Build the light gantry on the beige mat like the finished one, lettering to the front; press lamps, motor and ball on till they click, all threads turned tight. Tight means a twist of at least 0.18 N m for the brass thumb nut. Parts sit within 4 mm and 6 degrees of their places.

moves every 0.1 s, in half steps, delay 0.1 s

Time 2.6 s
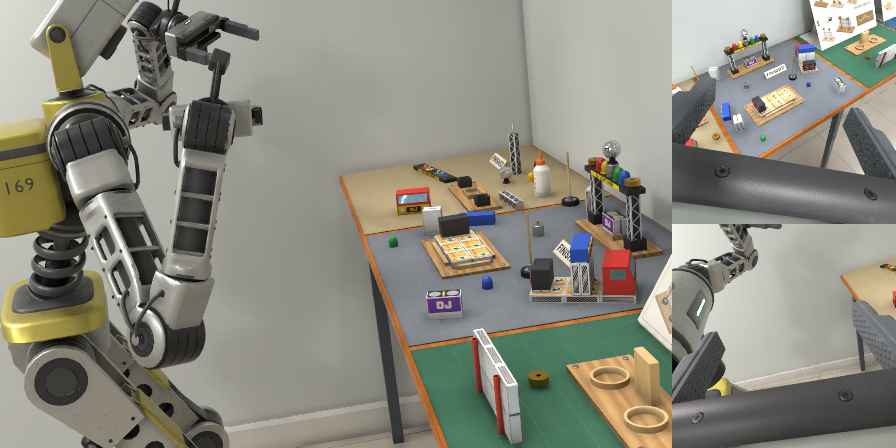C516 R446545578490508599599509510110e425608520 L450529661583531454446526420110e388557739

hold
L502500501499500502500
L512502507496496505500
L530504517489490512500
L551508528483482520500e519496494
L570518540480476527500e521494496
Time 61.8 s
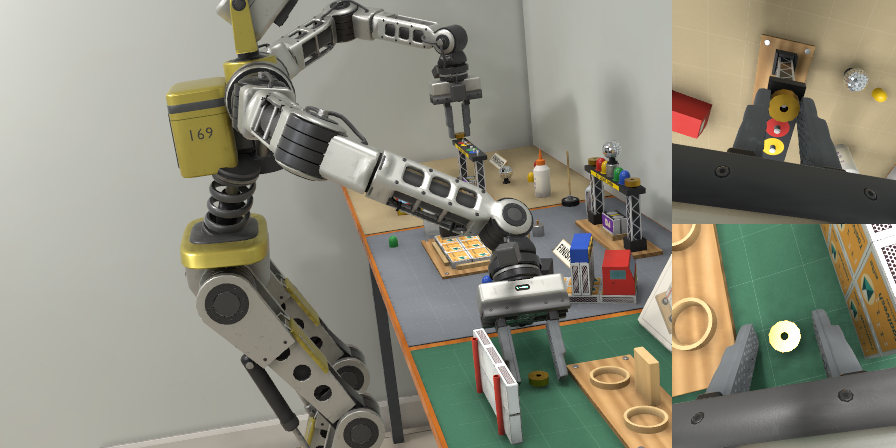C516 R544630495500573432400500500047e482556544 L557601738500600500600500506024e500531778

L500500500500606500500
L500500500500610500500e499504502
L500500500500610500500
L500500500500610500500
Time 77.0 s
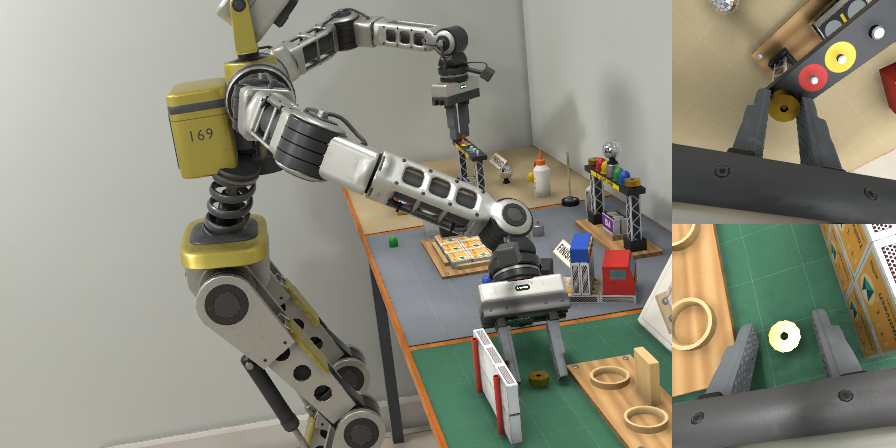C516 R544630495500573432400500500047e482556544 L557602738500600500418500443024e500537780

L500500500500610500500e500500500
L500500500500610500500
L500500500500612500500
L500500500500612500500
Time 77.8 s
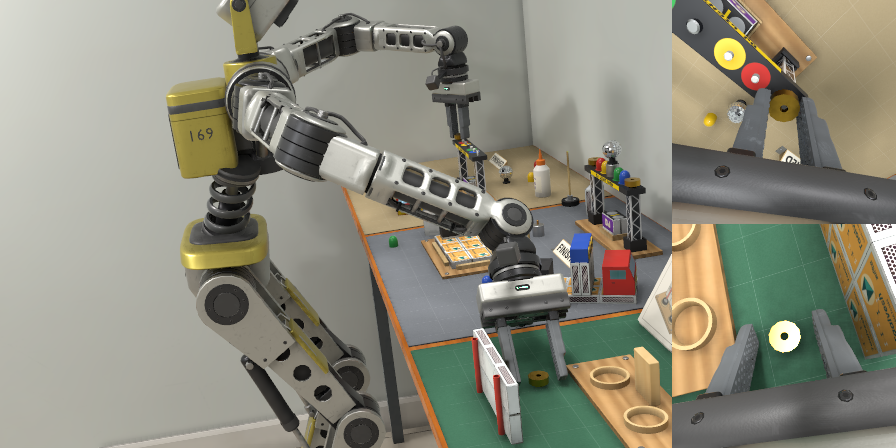C516 R544630495500573432400500500047e482556544 L557602738500600500451500587024e500540781

L500500500500604500500
L500500500500564500500
L500500500500524500500
hold
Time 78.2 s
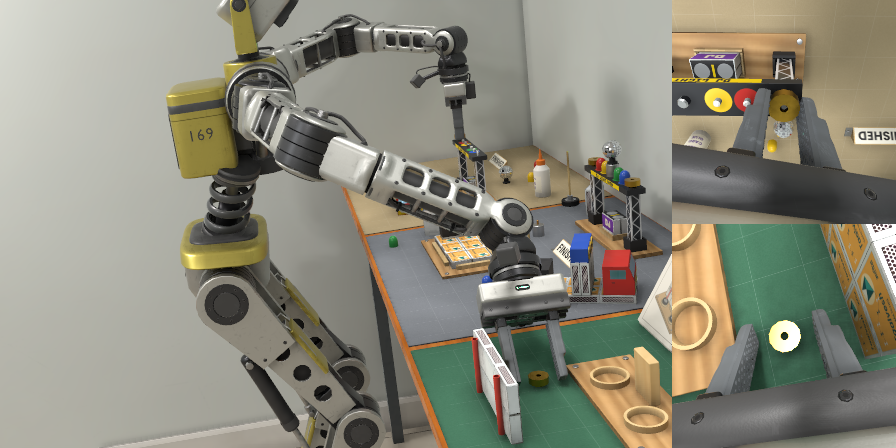C516 R544630495500573432400500500047e482556544 L557602738500600500517500599024e500540781

hold
L500500500500498500510
L500500500500498500508
L500500500500500500500
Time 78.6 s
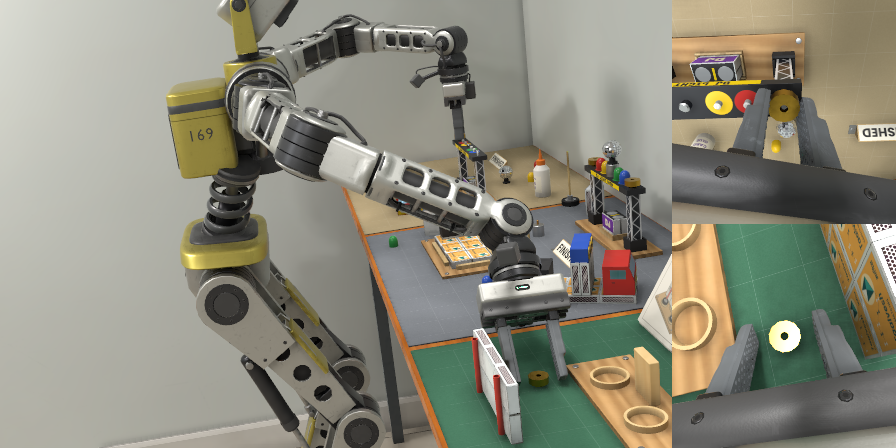C516 R544630495500573432400500500047e482556544 L557602738500600500519500598024e500541781

hold
L500498500
L500494500
L500490500500492500500
L500494500500454500500
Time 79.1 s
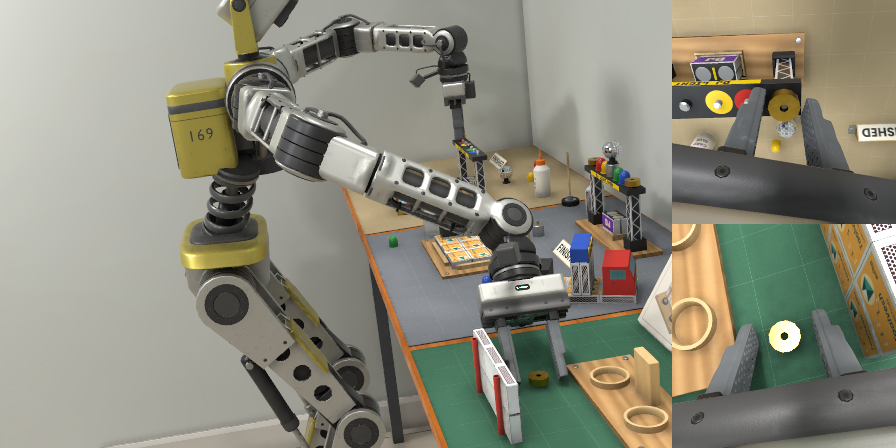C516 R544630495500573432400500500047e482556544 L557601738500600500519500598032e500540781

L500498500500412500500e502492497
L500500500500392500500
L500500500500390500500
L500500500500390500500e498490499
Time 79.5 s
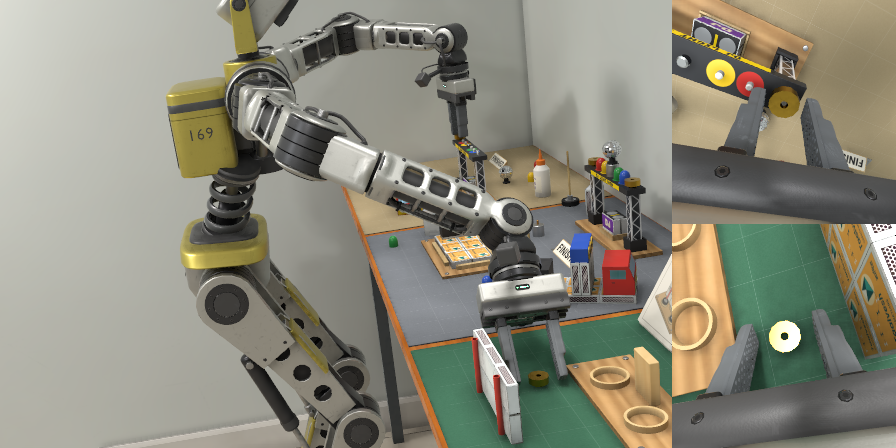C516 R544630495500573432400500500047e482556544 L557600738500600500465500594032e500539781

L500500500500388500500
L500500500500388500500
L500500500500388500500
L500500500500388500500
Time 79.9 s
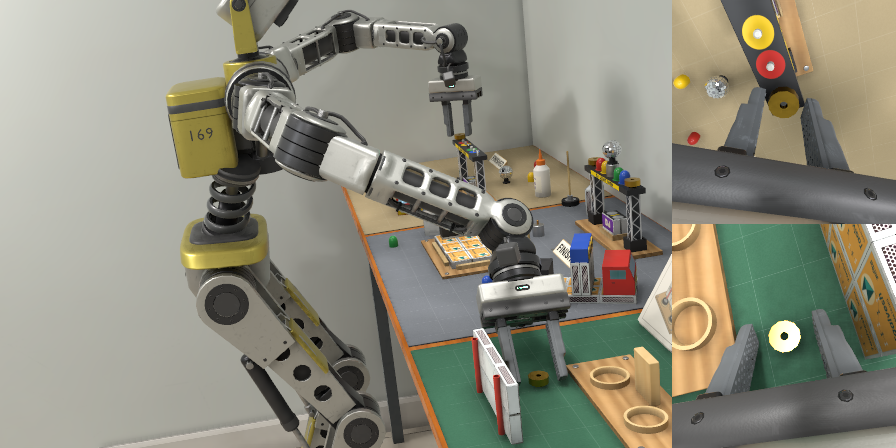C516 R544630495500573432400500500047e482556544 L557601738500600500407500537032e500538780

L500500500500390500500e500490497
L500500500500390500500
L501498498500388500500
L500500500500388500500
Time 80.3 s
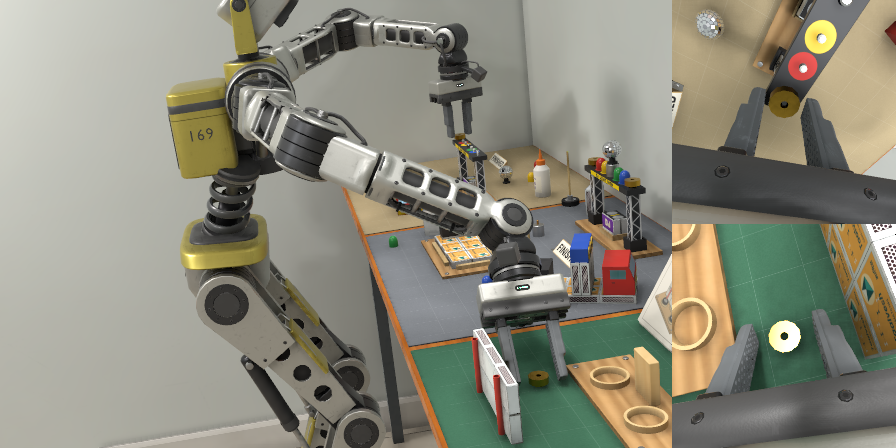C516 R544630495500573432400500500047e482556544 L557600738499600500410500457032e500536780

L500500500500390500500e498488499
L500500500500390500500
L500500500500388500500
L500502500500388500500
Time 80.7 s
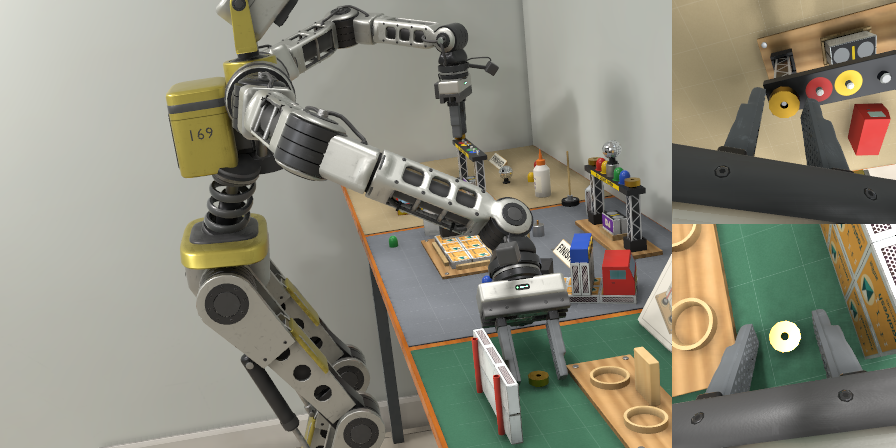C516 R544630495500573432400500500047e482556544 L557600738500600500471500404032e500534779

L500500500500388500500e501490496
L500500500500390500500
L500498500500390500500
L500500500500388500500
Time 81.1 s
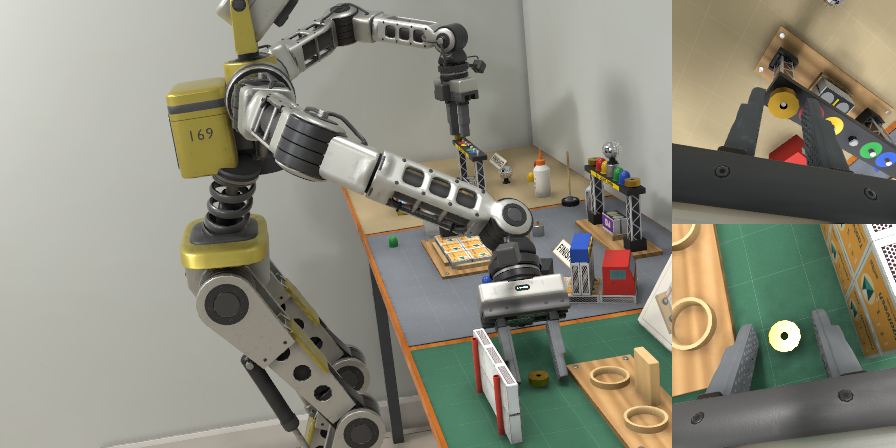C516 R544630495500573432400500500047e482556544 L557601738500600499552499414032e499533779

L500500500502394501500e502486494
L500506500502420501500
L500510500500450500500
L500508500500476500500
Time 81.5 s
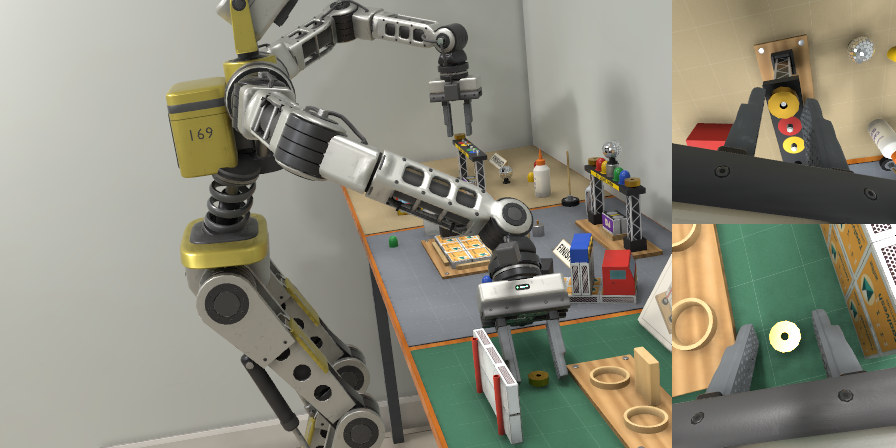C516 R544630495500573432400500500047e482556544 L557601738500600500596500471032e500531778

L500502500500492500500
hold
hold
L500500500500500500483
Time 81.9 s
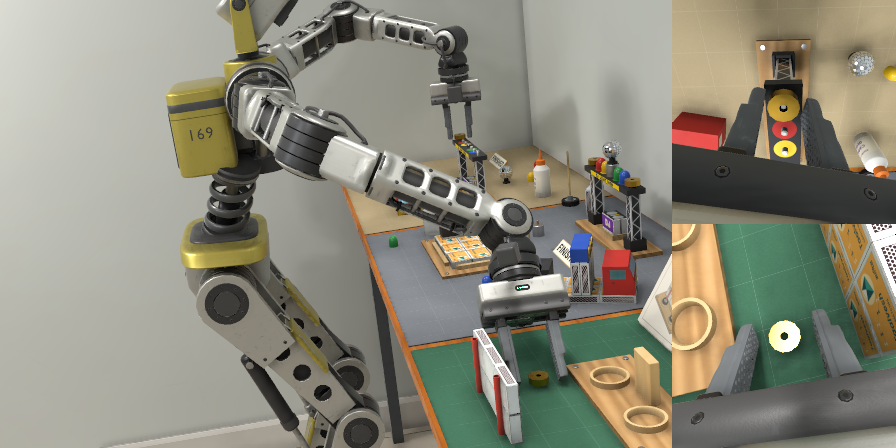C516 R544630495500573432400500500047e482556544 L557602738500600500598500482032e500531778

hold
hold
hold
L500500500500526500500
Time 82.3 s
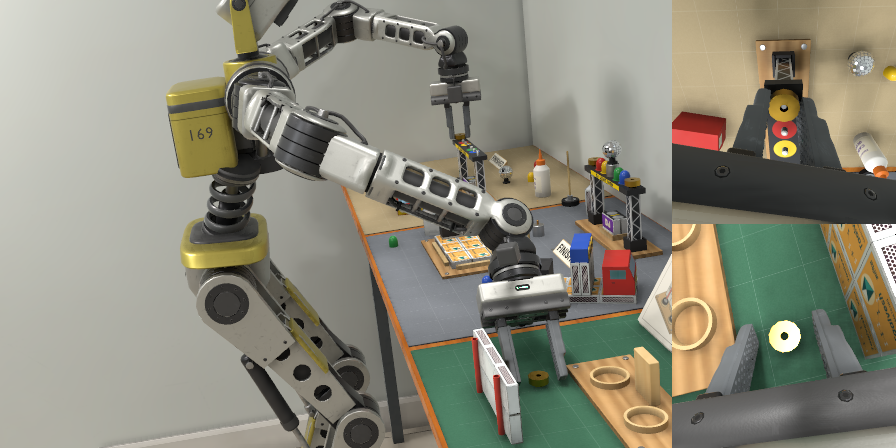C516 R544630495500573432400500500047e482556544 L557602738500600500598500483024e500531778

L500500500500568500500
L500500500500598500500
L500500500500608500500e499504502
L500500500500608500500
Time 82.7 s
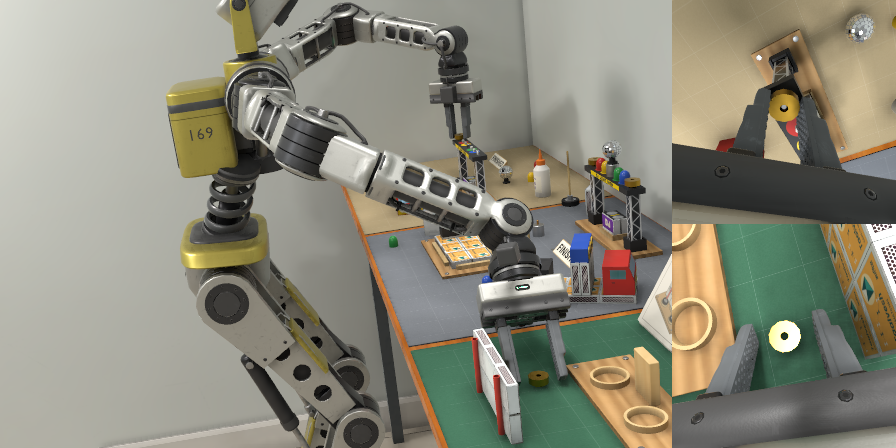C516 R544630495500573432400500500047e482556544 L557602738500600500582500443024e500533779

L500500500500608500500
L500500500500608500500
L500500500500608500500
L500500500500610500500
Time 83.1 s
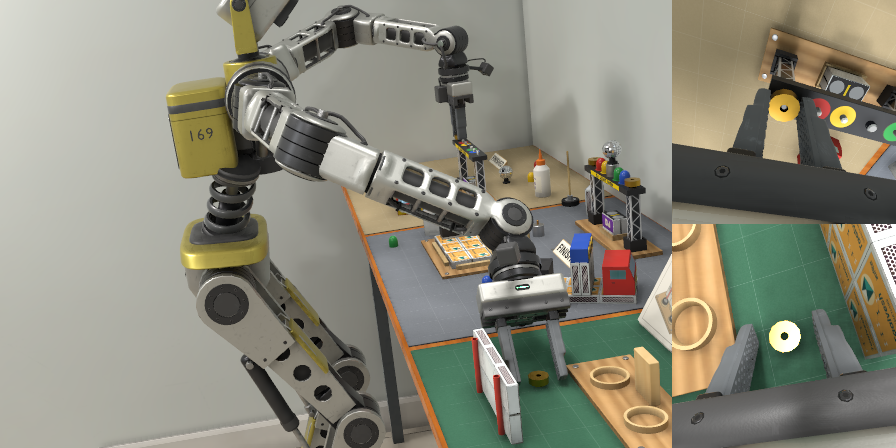C516 R544630495500573432400500500047e482556544 L557602738500600500515500401024e500534779

L500500500500610500500e498504503
L500500500500610500500
L500500500500608500500
L500500500500608500500
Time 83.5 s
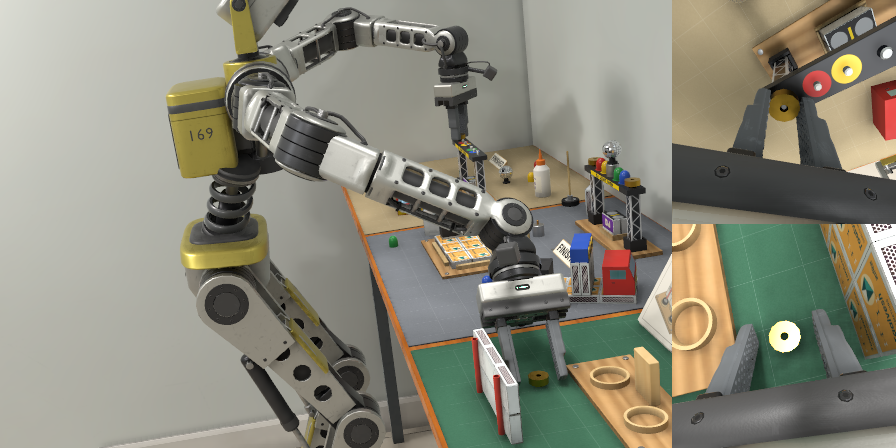C516 R544630495500573432400500500047e482556544 L557602738500600500430500428024e500536779

L500500500500608500500e499502502
L500500500500610500500
L500500500500610500500
L500500500500608500500
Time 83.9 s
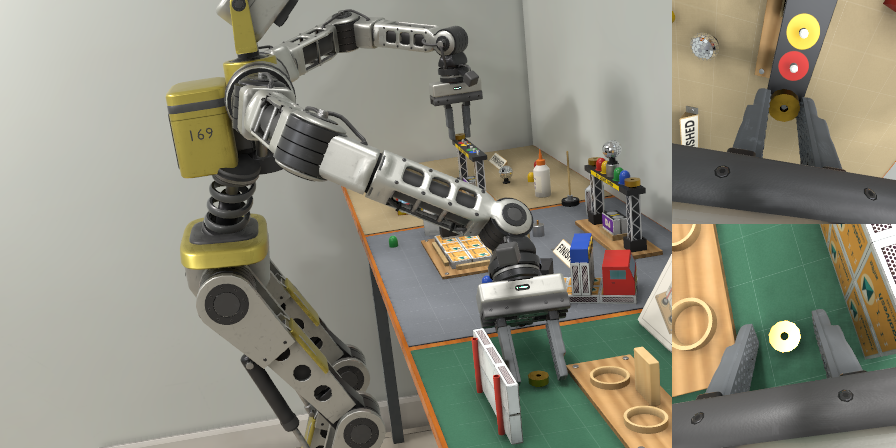C516 R544630495500573432400500500047e482556544 L557602738500600501400500501024e500537780

L500500500500608500500
L500500500500610500500e500500500
L500500500500610500500
L500500500500610500500
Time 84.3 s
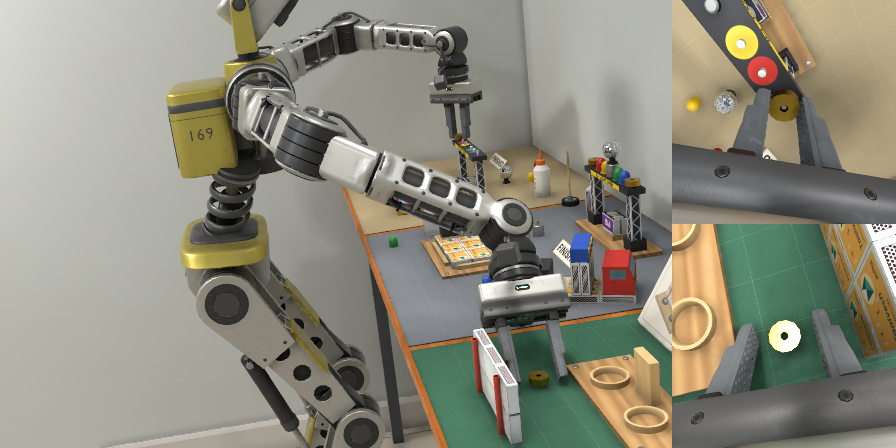C516 R544630495500573432400500500047e482556544 L557602738500600501432500573024e500539780

L500500500499610502500
L500500500500610500500
L500500500500612500500e500500500
L500500500500588500500
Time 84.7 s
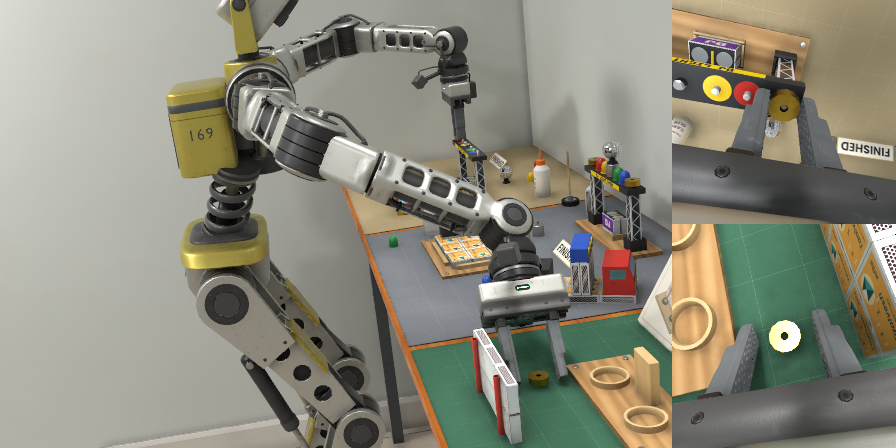C516 R544630495500573432400500500047e482556544 L557602738500600500496500600025e500540781

L500500500500542500500
L500500500
hold
hold
L500500500500502500510
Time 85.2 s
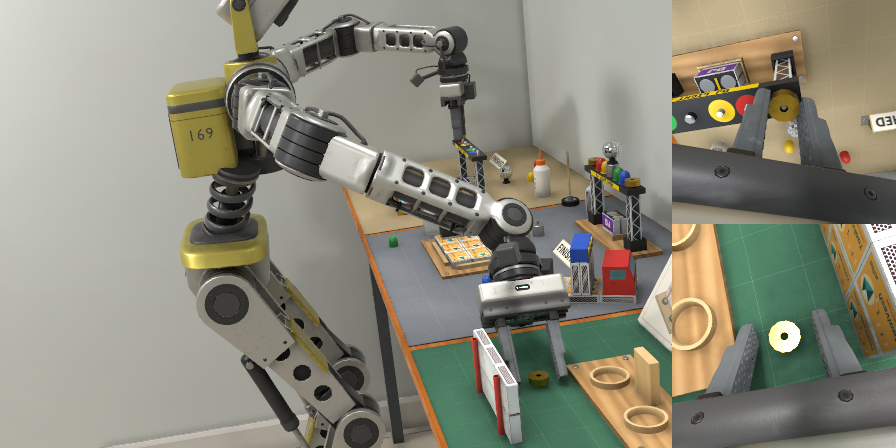C516 R544630495500573432400500500047e482556544 L557602738500600500534500594025e500540781

L500500500500502500507
hold
hold
L500494500
L500484500
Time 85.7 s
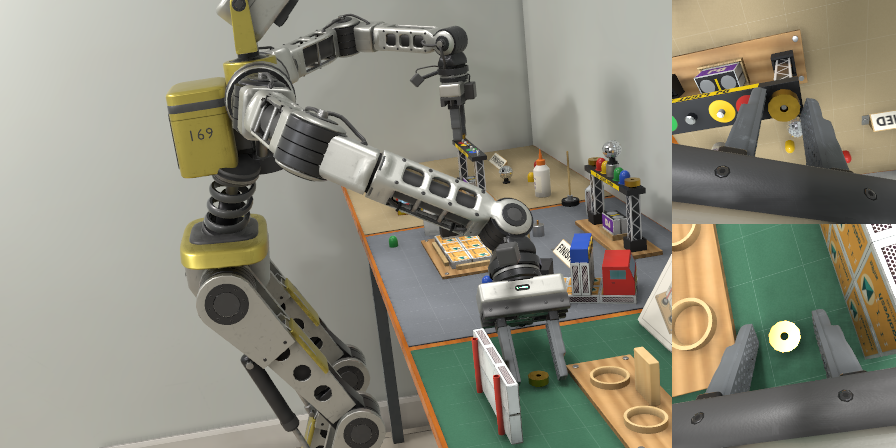C516 R544630495500573432400500500047e482556544 L557602738500600500534500594032e500540781

L500480500500480500500
L500490500500442500500
L500498500500414500500
L500500500500408500500
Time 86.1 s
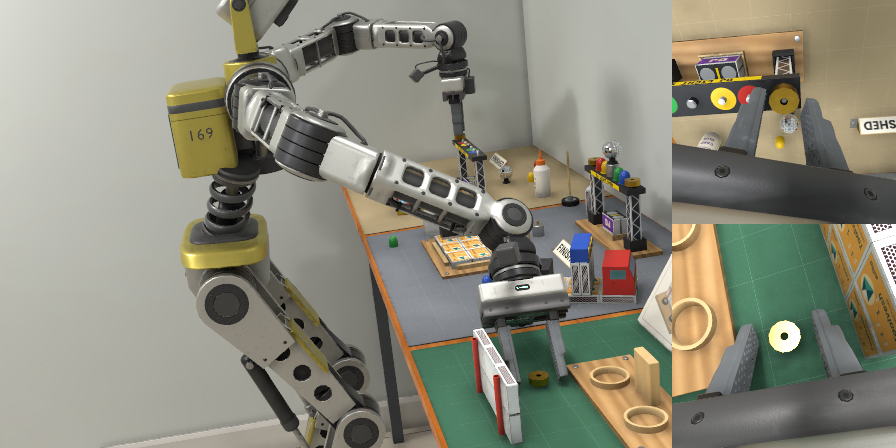C516 R544630495500573432400500500047e482556544 L557599738500600500515500599032e499539781

L500500500500408500500e500488497
L500500500500406500500
L500500500500406500500
L500500500500406500500
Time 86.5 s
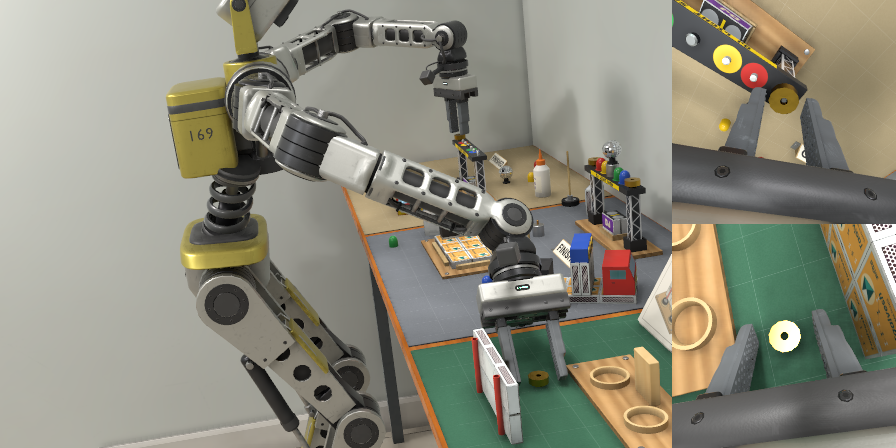C516 R544630495500573432400500500047e482556544 L557599738500600500448500586032e499537780

L500500500500406500500
L500500500500406500500
L500500500500426500500e498490499
L500500500500464500500
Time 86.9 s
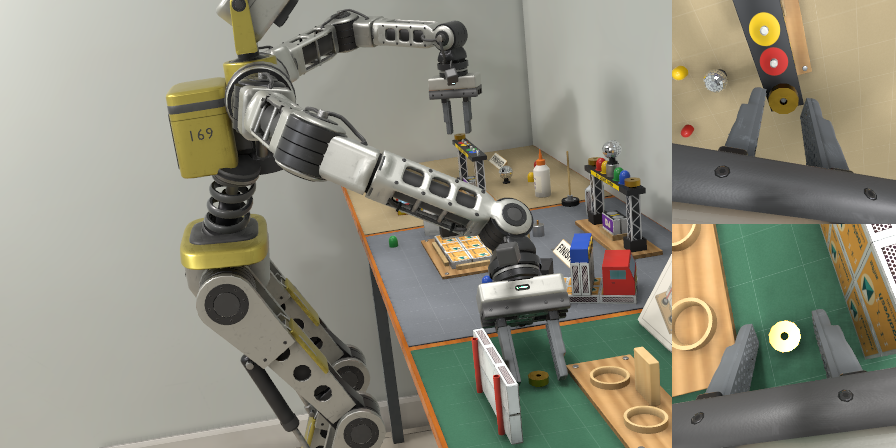C516 R544630495500573432400500500047e482556544 L557599738500600500405500532032e500537780

hold
L500500500
hold
R500500500500500500475
hold
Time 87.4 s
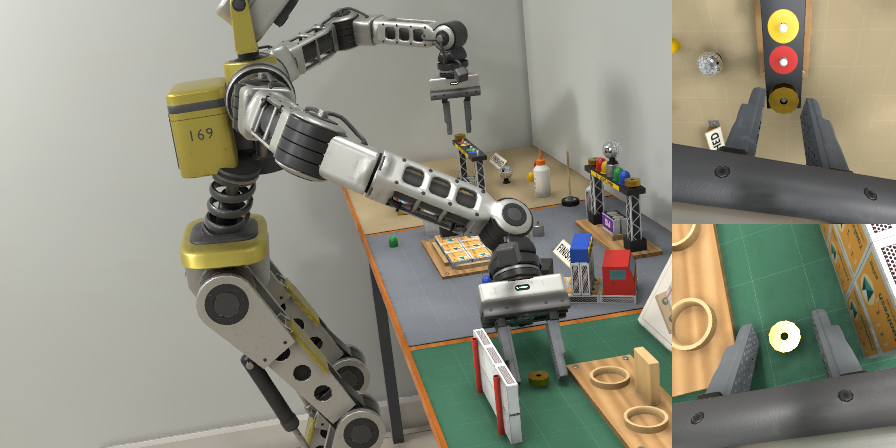C516 R544630495500573432400500500047e482556544 L557599738500600500401500516032e500536780

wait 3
R500500500500500500497
hold
hold
R500486500 L500488500
R500468503500498500500 L504474501498498499500
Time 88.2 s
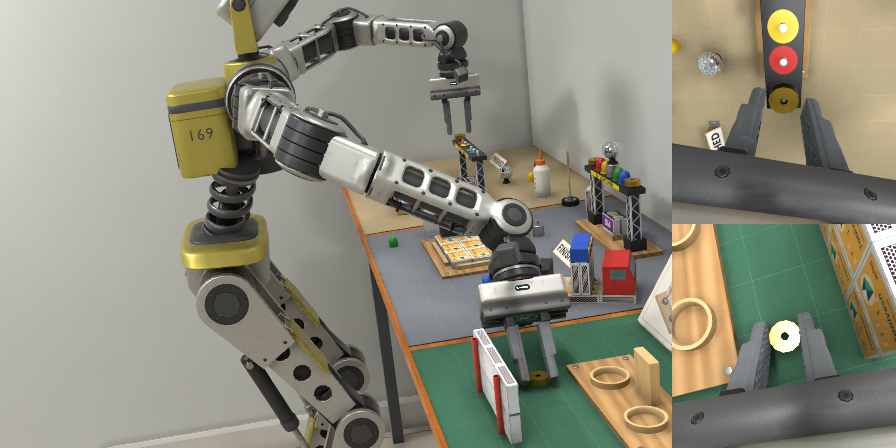C516 R544630495500573432400500500024e482556544 L557599738500600500401500517032e500536780

R505444516500492500500 L517468508493486500500
R510426533500486500500 L528474516486474502508
R519424559500478500500 L538490523484468501500
R523434580500470500500 L545504526484468501500
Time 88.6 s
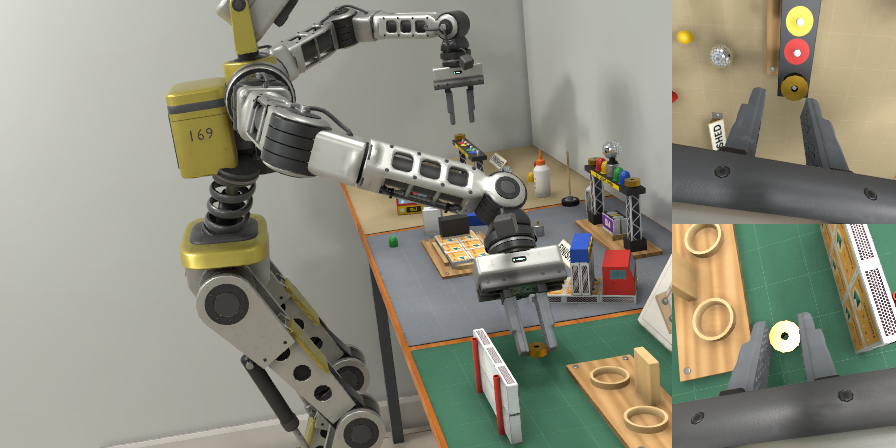C516 R545619499504573432400500494024e476553543 L561593739500600495400500507037e499535780

R525448591500466500500 L548514526483468500500
R525458596500466500500 L546520525484466498500
R523466602502468501500 L546522525485466496500
R522470604502468501500 L546522525486468495500
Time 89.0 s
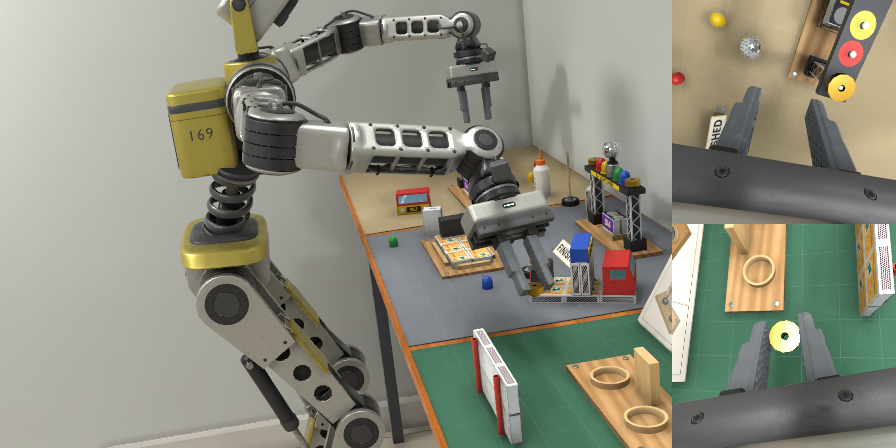C516 R551607518521573435405500470024e470552542 L570596745502598483402499482040e501539779

R523472607500466500500 L546524525485468494500
R521474608500466500500 L546526525485468494500
R519478609500466500500 L546526525486468492500
R519482609500466500500 L546526525487466490500
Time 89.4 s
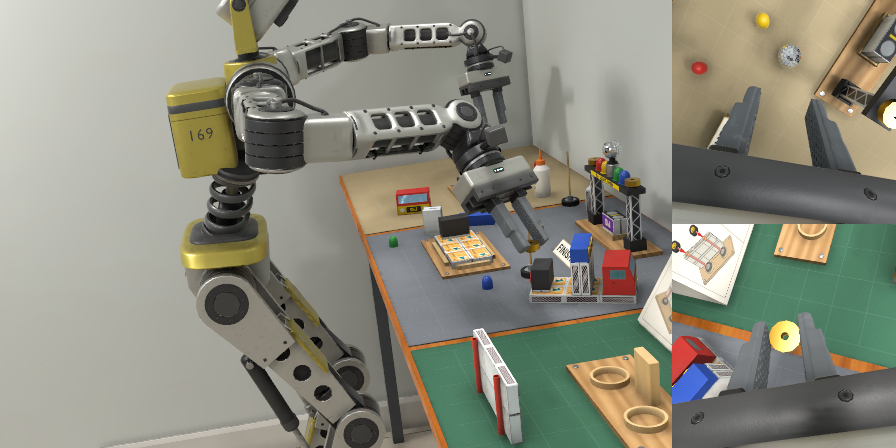C516 R555600541536573442415500447024e471551542 L581601751511596473409499458040e504544778

R516482609500468500500 L545528526487466490500
R515482611502466501500 L545530526487468490500
R515484611502466501500 L544530525488468489500
R514486612500466500500e551488515 L542532524488468489500e499514502
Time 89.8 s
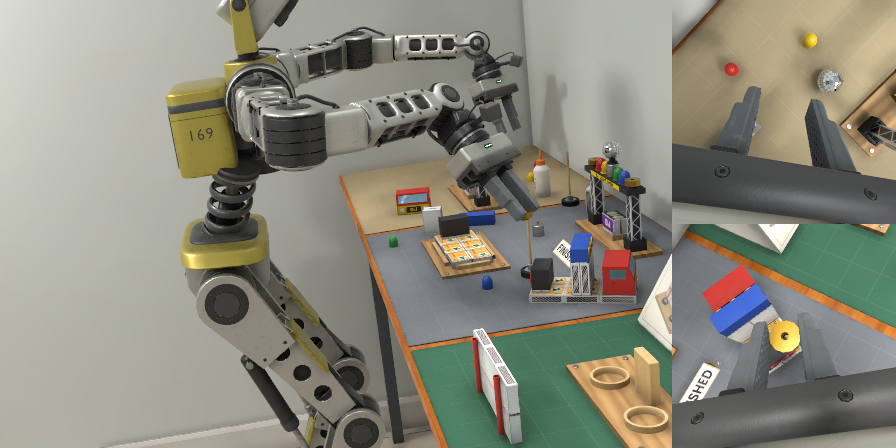C516 R558597562548573451429500430024e478552543 L589606755523592469420499439040e505549776

R511488613500466500500 L542534524490468487500e505522494
R509486612500468500500 L540536523490466487500
R506490612502468501500 L531532516491466486500
R508488613500466500500 L520524510492470487500
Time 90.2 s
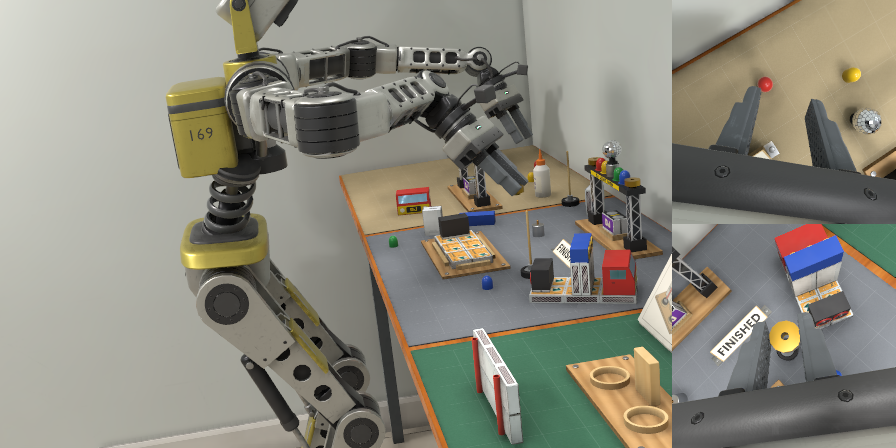C516 R561593590559573467451500413024e490550547 L600614761541586469440499420040e506555775

R506488612500466500500 L508514506494482491500
R505490614500466500500
R502492614500466500500e563488547
R500492614503466500500e559488551
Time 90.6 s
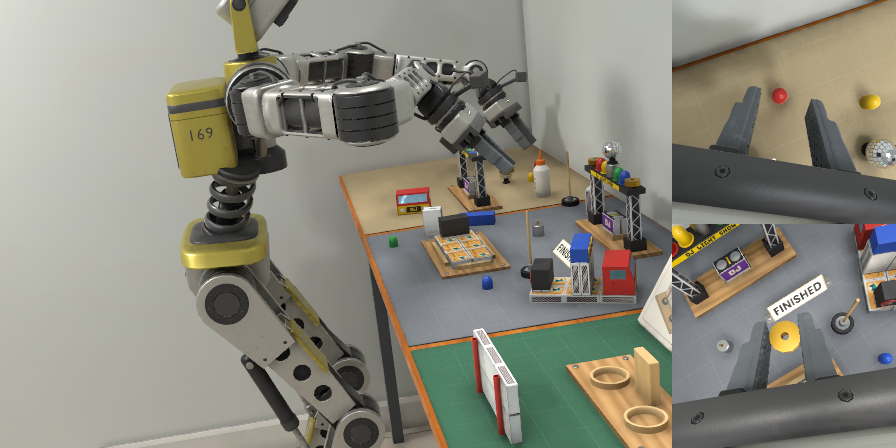C516 R562591612565573480472500404024e504549556 L602618763551582472452499412040e504557777

R500492614503466500500e555488553
R498494613500466500500
R498494613500466500500
R494494615500466500500
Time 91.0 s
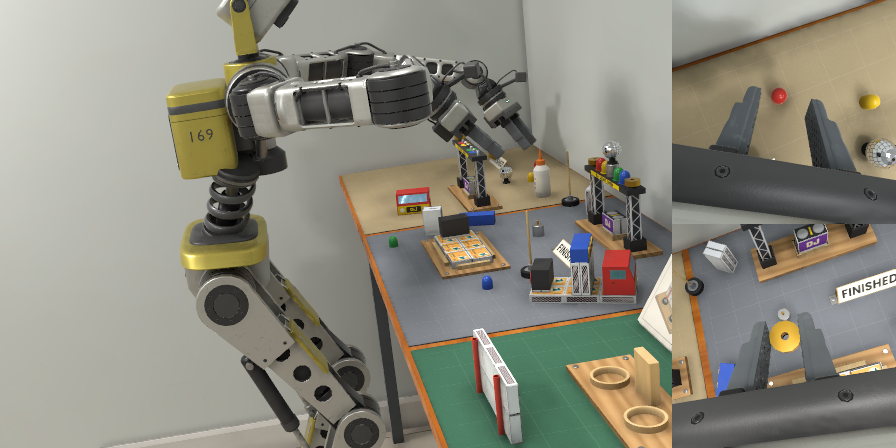C516 R562589640568573500500500400024e517547568 L602618763550582472452500412040e504557777

R492498614500466500500
R492500614502466501500e537494570
R491502613502466501500
R487502610501466498500
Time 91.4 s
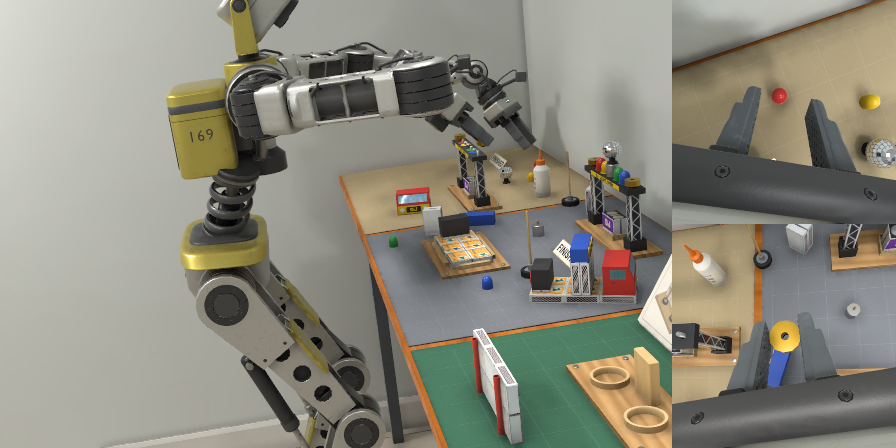C516 R561589665565574517525500403024e527546583 L602618763550582472452500412040e504557777

R485506606501466498500
R485512596500468500500
R489518569500474500500e511508536
R491518538501480498500e504506515
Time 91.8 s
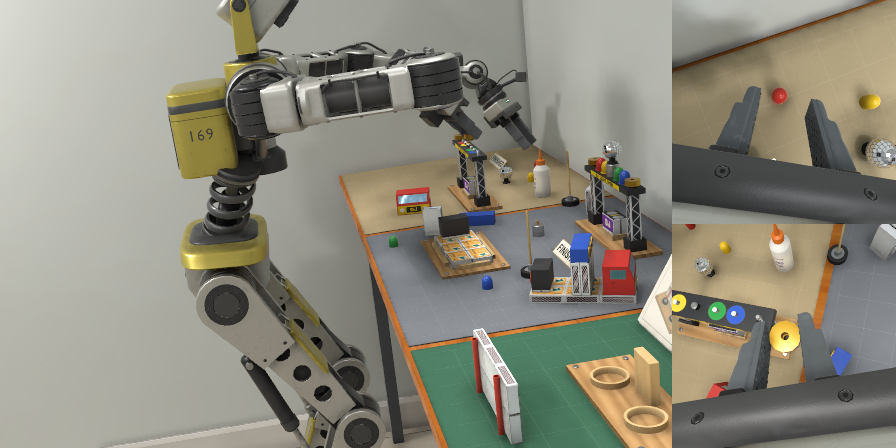C516 R558590688559574533549500413024e532548598 L602618763550582472452500412040e504557777

R496512515
R500504503502496501500
hold
hold
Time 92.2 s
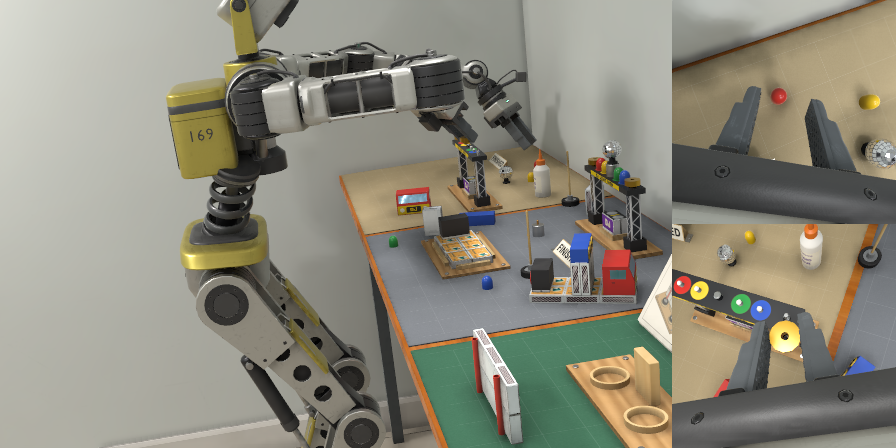C516 R557593693557573538556500417024e533549600 L602618762550582472452500412040e504557777

R509500504
R520504513
R527512518
R527518518
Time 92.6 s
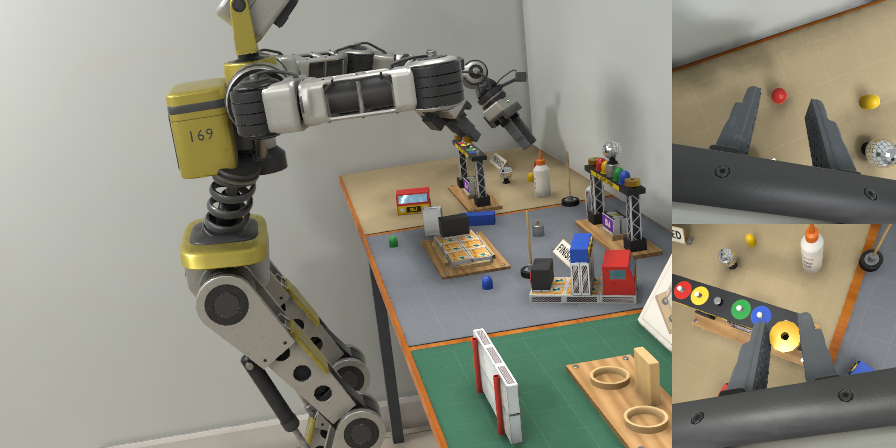C516 R558593694556573539557500418024e533549601 L602618763551582472452500412040e504557777

R518522513
R506524505
R500522500
R498518499
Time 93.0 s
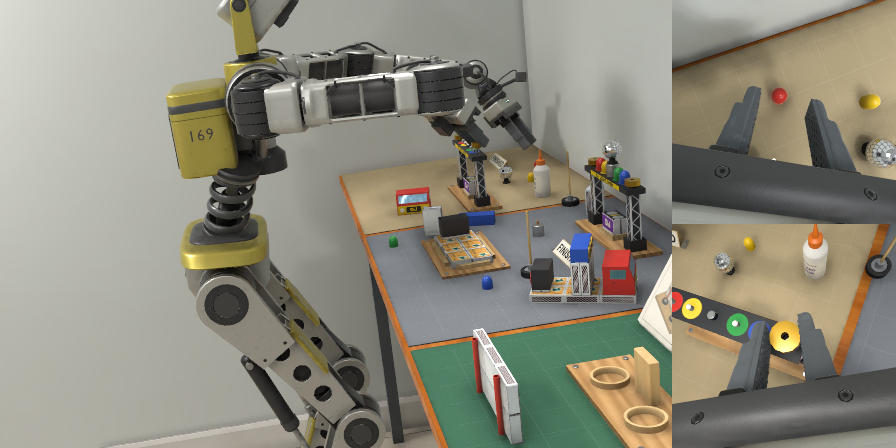C516 R563598697556573539557500418024e533552604 L602618763550582472452500412040e504557777

R500510500
R500504500
hold
hold
R500502500500500500507
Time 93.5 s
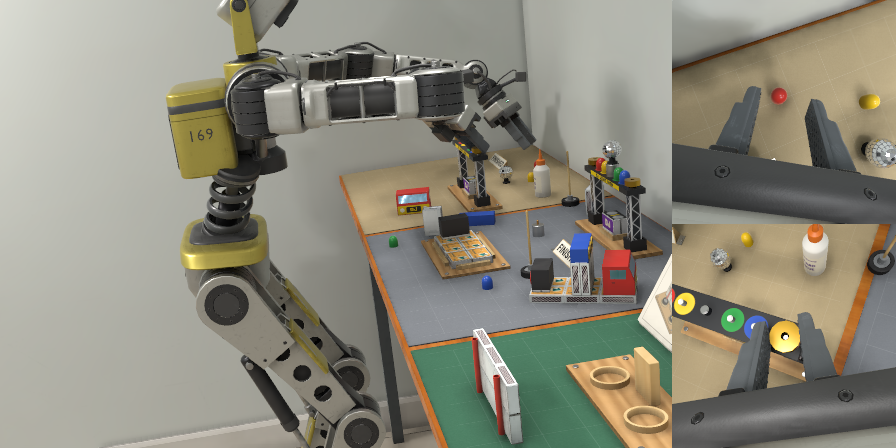C516 R563600697556573539557500418024e533554604 L602618763551582472452500412040e504557777

hold
hold
hold
R500498500495502506500
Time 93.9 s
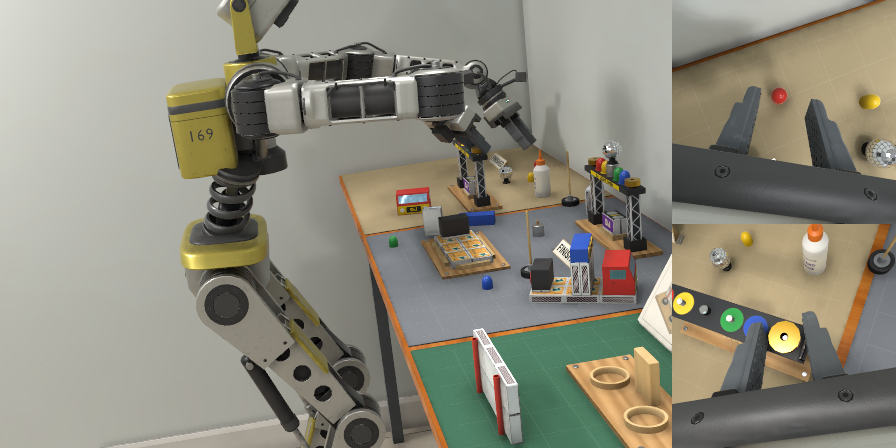C516 R563600697556573539557500418031e533554604 L602618763550582472452500412040e504557777

R501494498488502516500
R500492500482496524500
R499496502480486527500
R497502500480482527500
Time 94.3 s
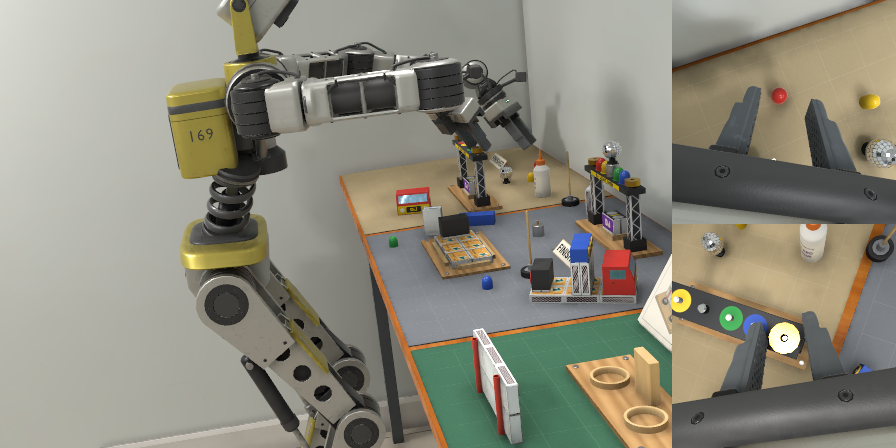C516 R563600697545583532558500419031e534551607 L602618763550582472452500412040e504557777

R497502500481480526500
R496502499479480524500
R495502496478482523500
R495502496476482522500
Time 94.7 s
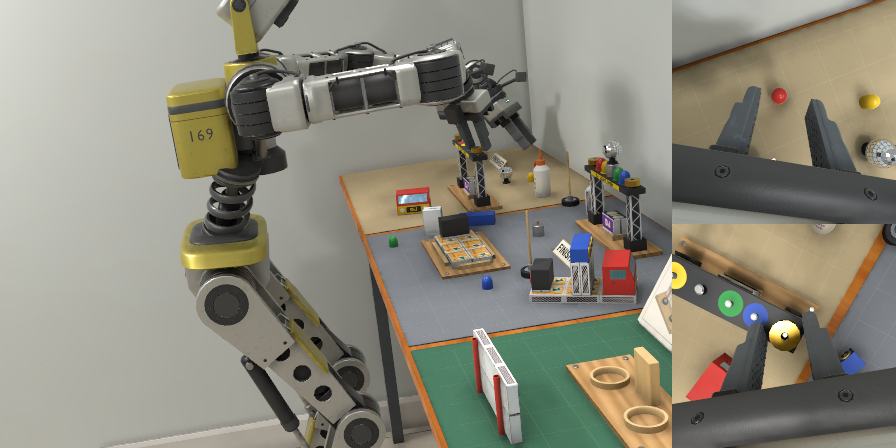C516 R562600697524594523569500428031e534548613 L602618763550582472452500412040e504557777

R497502498476480522500
R497502498474480521500
R498502496473482520500
R498502499479464514500
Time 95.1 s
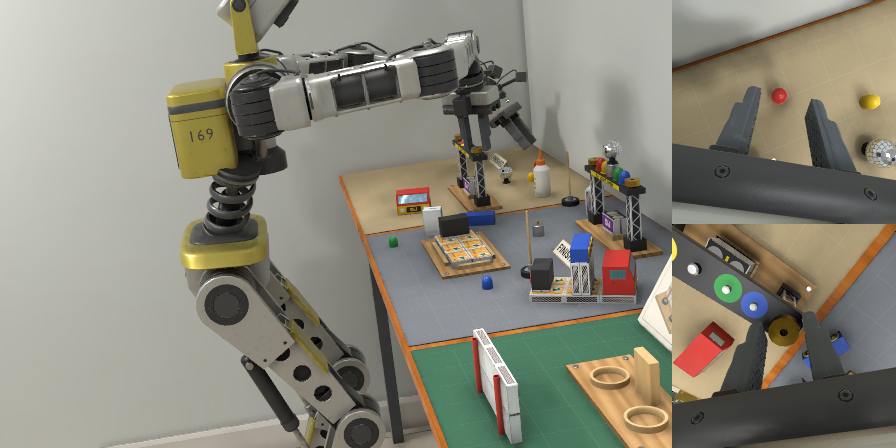C516 R561601696505600507579500439031e534547623 L602618763550582472452500412040e504557777

R500500500490430507500
R500500497497408500500
R500500500500400500500
R500502500500398500500
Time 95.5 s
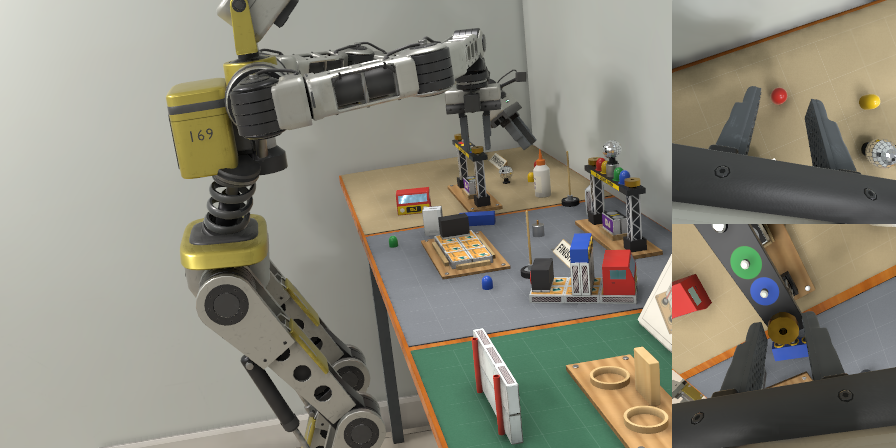C516 R561601696500600500599500488031e533547630 L602618763551582472452500412040e504557777

R500502500500398500500
R501500498501400498500
R500498500500400500500
R500500500500400500500
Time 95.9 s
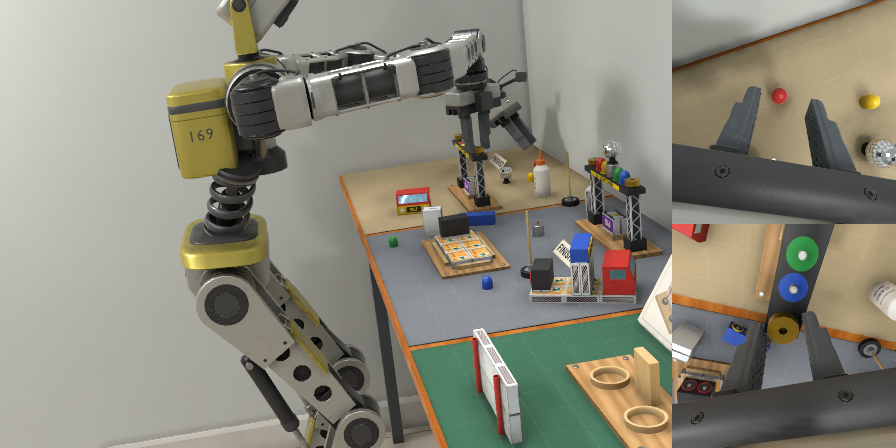C516 R561601696500600500581500559031e533547629 L602618763550582472452500412040e504557777

R502500501500400500500
R501500498500398500500
R500500500500398500500
R500500500500400500500
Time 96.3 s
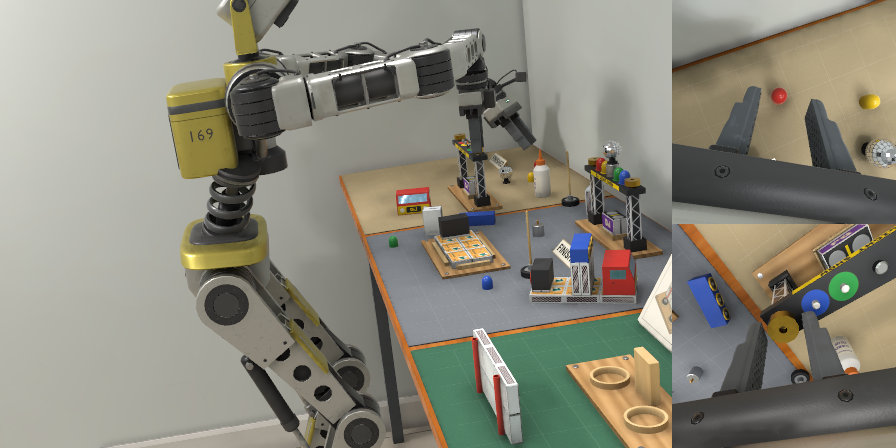C516 R561601696500600500518500598031e533547630 L602618763550582472452500412040e504557777

R500500500500400500500
R500502500500414500500
R500504500500438500500
R499504502500464500500
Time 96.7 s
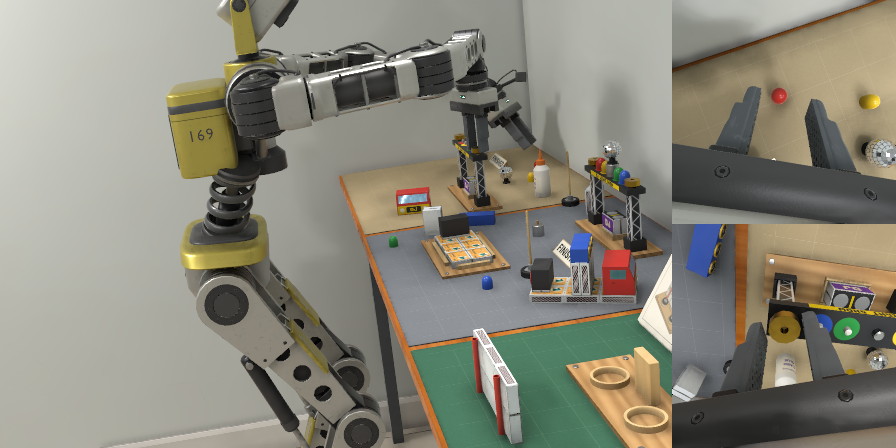C516 R561601696501600500458500591031e533548629 L602618763550582472452500412040e504557777

hold
R500502500
hold
hold
R500500500500500500484
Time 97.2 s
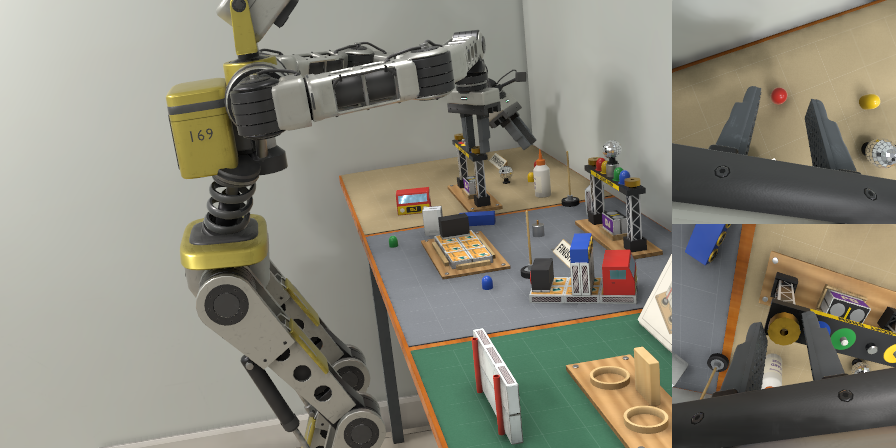C516 R561601696501600500444500583031e533548629 L602618763550582472452500412040e504557777

hold
hold
hold
R500500500500524500500
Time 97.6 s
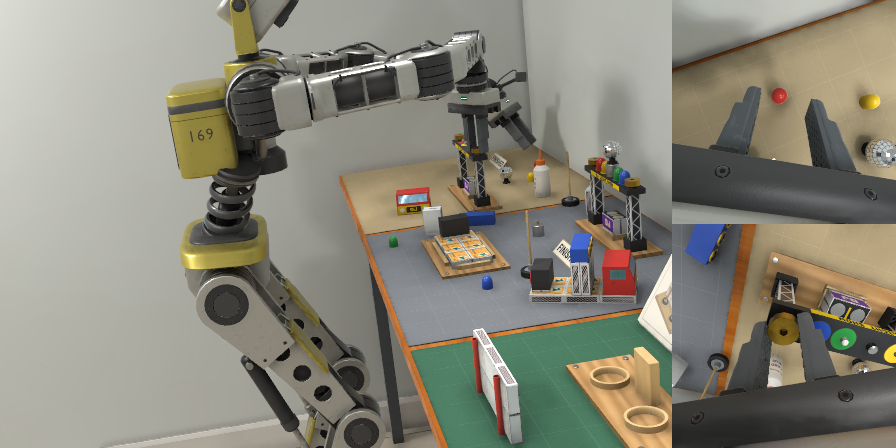C516 R561601696501600500444500583024e533548629 L602618763550582472452500412040e504557777

R500500500500568500500
R500500500500600500500
R500500500500610500500
R500500500500610500500
